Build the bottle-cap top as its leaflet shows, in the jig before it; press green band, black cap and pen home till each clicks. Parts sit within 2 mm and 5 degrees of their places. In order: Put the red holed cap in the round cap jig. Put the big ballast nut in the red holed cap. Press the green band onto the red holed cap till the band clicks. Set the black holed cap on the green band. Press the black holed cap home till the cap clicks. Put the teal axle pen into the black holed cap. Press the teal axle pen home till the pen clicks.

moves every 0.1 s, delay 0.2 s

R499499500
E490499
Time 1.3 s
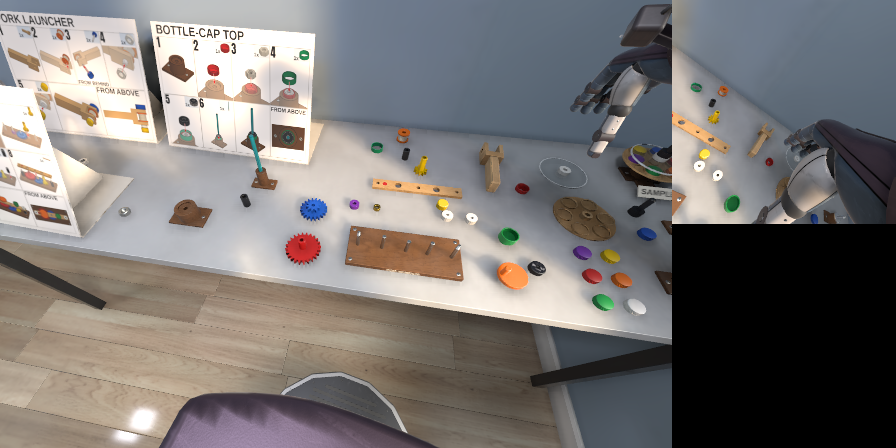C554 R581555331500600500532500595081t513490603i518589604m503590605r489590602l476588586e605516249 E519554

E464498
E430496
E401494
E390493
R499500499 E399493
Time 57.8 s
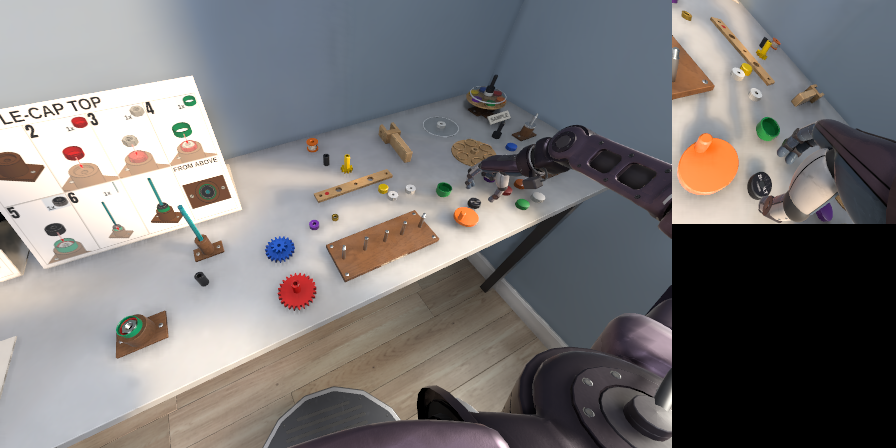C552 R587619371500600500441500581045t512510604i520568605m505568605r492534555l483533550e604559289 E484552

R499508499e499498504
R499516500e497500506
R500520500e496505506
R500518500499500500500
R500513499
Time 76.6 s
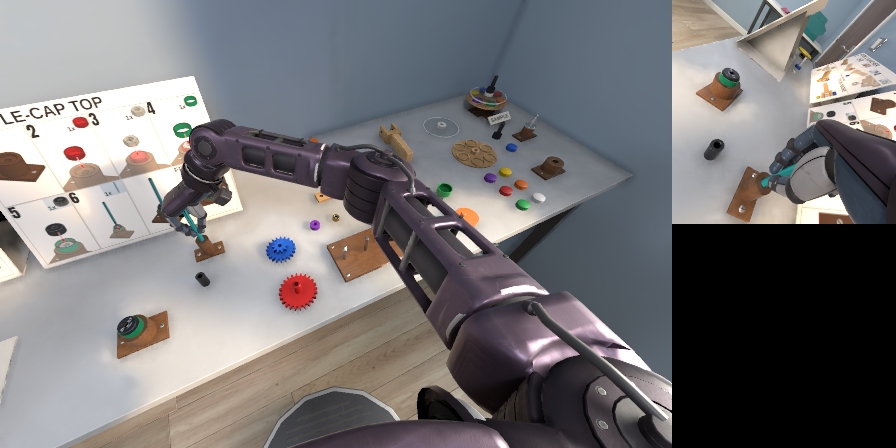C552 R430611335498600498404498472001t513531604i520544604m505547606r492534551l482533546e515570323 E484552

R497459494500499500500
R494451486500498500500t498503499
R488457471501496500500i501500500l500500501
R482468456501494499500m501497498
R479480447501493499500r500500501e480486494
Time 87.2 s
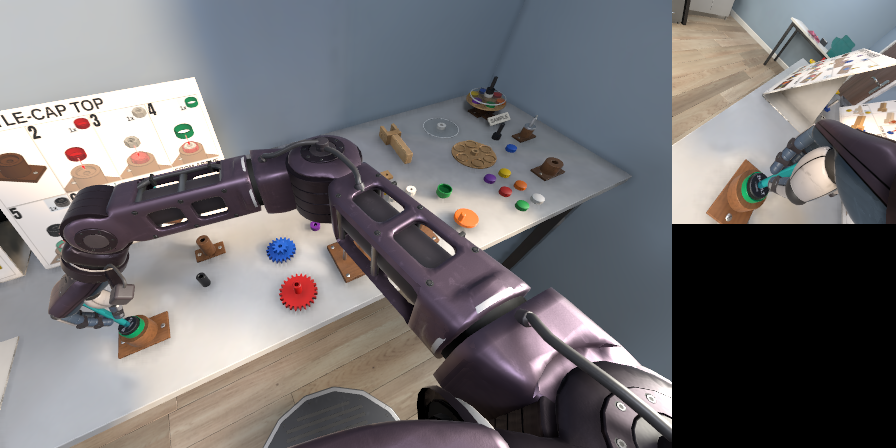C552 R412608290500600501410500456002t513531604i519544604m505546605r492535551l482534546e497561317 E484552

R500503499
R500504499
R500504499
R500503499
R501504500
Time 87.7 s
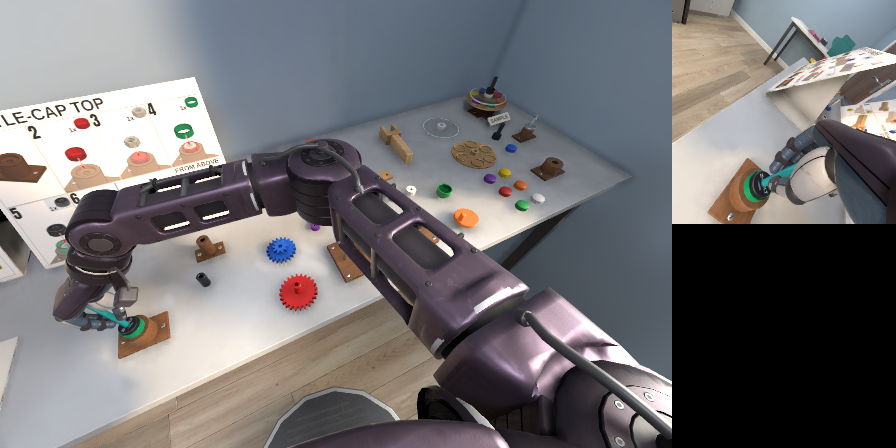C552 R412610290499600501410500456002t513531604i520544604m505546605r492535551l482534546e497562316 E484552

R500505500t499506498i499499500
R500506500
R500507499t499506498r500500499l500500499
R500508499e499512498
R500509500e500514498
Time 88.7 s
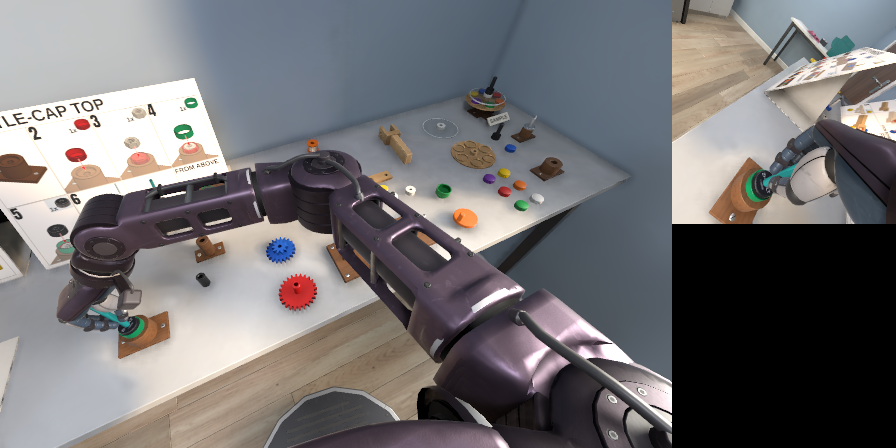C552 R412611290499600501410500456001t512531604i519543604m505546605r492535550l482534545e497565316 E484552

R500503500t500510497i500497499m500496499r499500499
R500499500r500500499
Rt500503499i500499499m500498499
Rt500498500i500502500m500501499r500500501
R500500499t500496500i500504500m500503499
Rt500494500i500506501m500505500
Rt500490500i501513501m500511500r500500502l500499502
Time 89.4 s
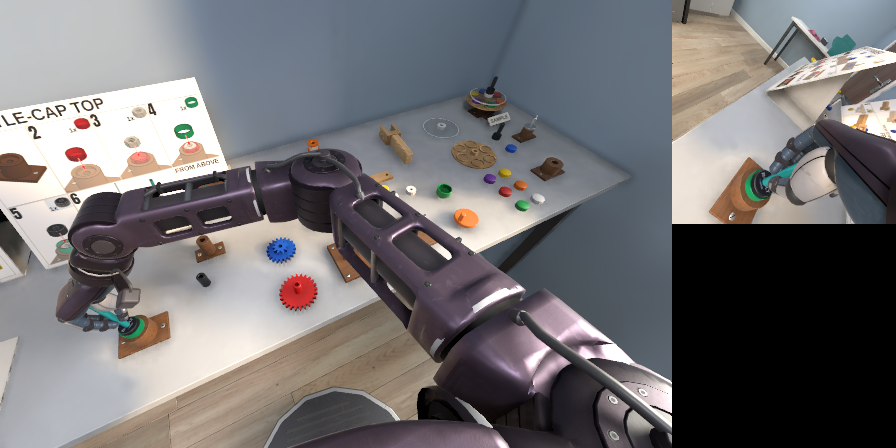C552 R413611290500600501410500456006t513529604i520545604m505548605r492535550l482534545e497565316 E484552

Rt500494500i500511501m500509500l500499503
Rm500505500l500499503
Rr500500502l500500503
hold
R500498500r500500502
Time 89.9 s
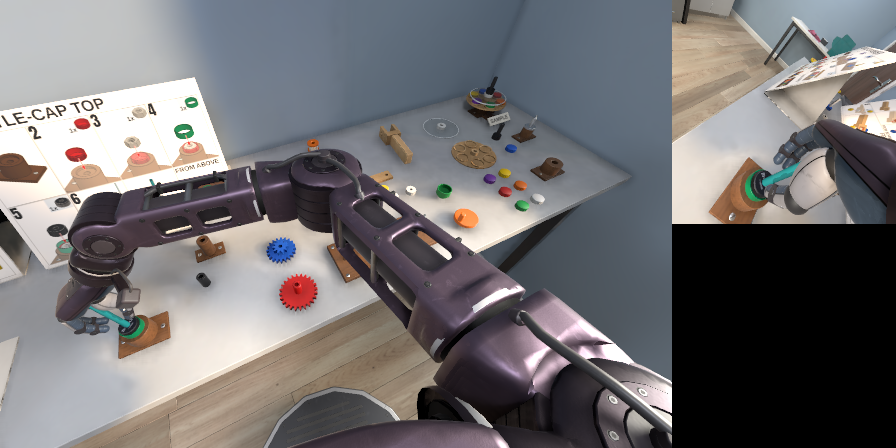C552 R413611290500600501410500456023t513522604i520557605m505557605r492535553l482533549e497565316 E484552

R500487500l501500501
R500473499
R500458499r500499501
R502449499t500493500i500506500m500506500e500467503
R510447500t500491500i500508500m500508500e507457505
R521453501499500499500r500499501e520457509
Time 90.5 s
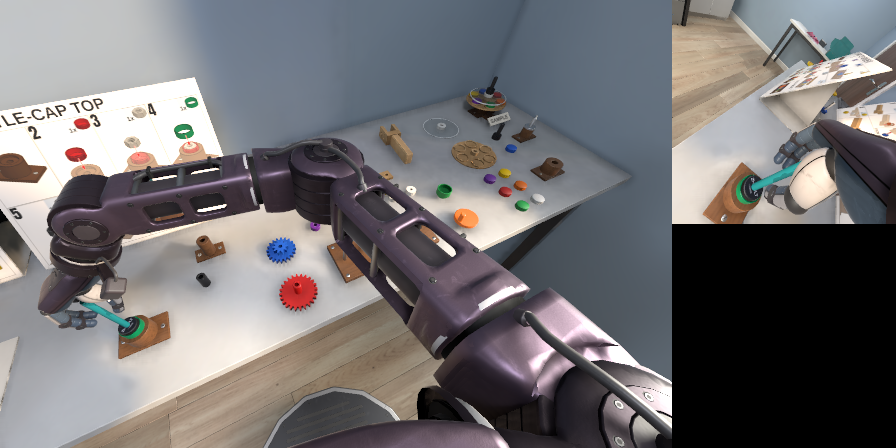C552 R413596290499600501410500456025t513521604i520558605m505558605r492534555l482533550e497556317 E484552

R532467502t500496500e528470512
R537481503
R533491503
R524496502
R513499501
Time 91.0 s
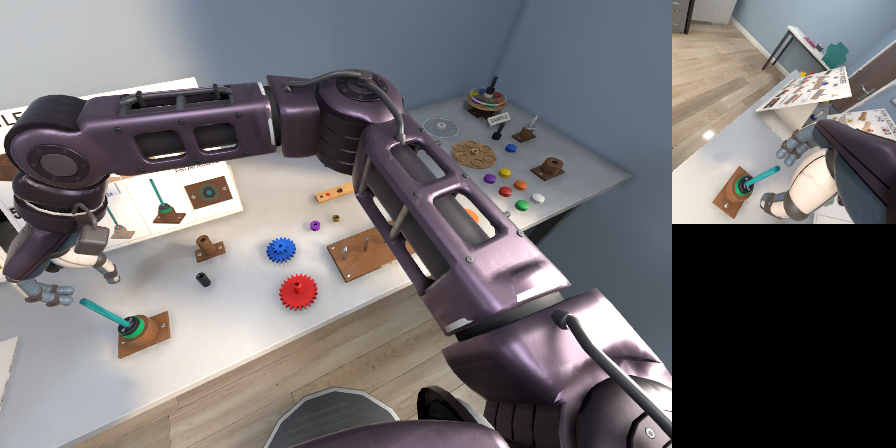C552 R425581292500600501410500456040t512513604i520565605m505565605r492533556l482533550e510543323 E484552

hold
hold
hold
hold
hold
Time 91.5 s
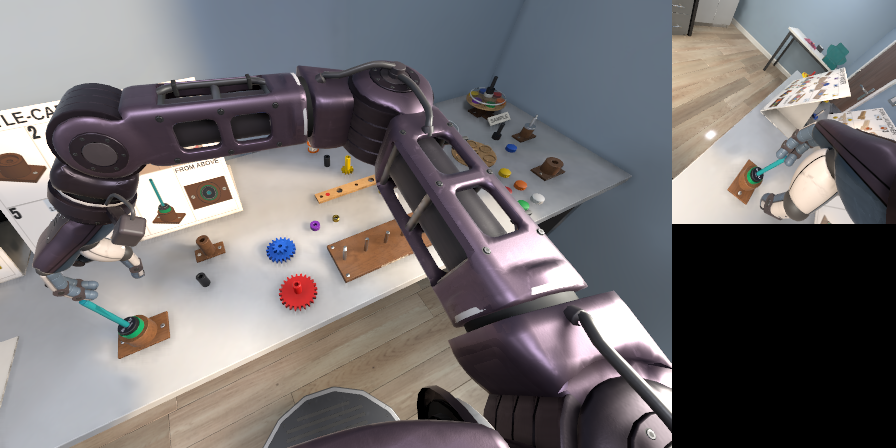C552 R430581292500600500410500456040t512513604i520565605m505565605r492533556l482533550e513543324 E484552

hold
hold
hold
hold
hold
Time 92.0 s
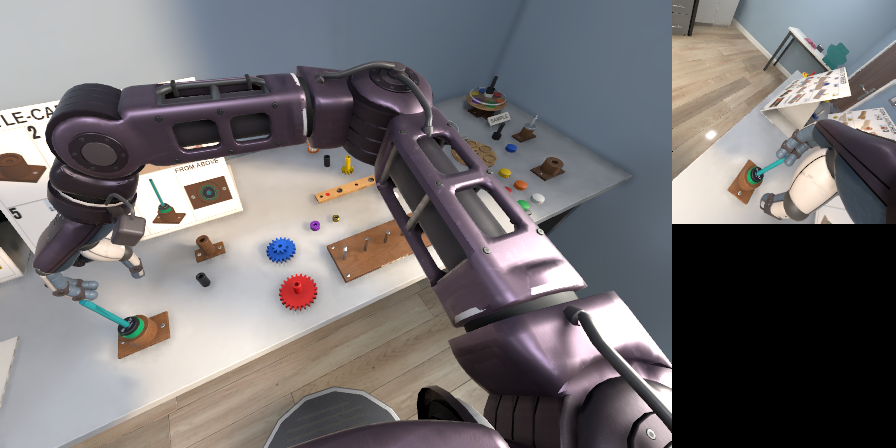C552 R430581292500600500410500456040t512513604i520565605m505565605r492533556l482533550e513543324 E484552

done
